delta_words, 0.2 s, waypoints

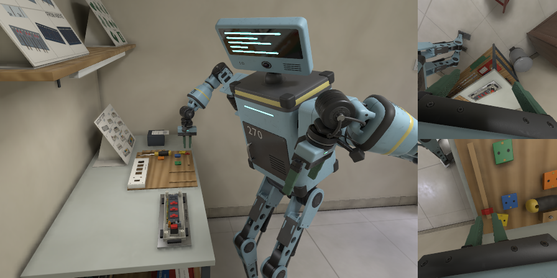R -121 643 1586, 0 100 0, -99 0 -12, 20. L 242 352 639, -17 97 19, -74 0 -67, 110. Base. Camera 715, 1 35 94, 100 -2 0

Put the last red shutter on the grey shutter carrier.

R down 30 tipaway 1 L left 1 ccw 1 B500500500
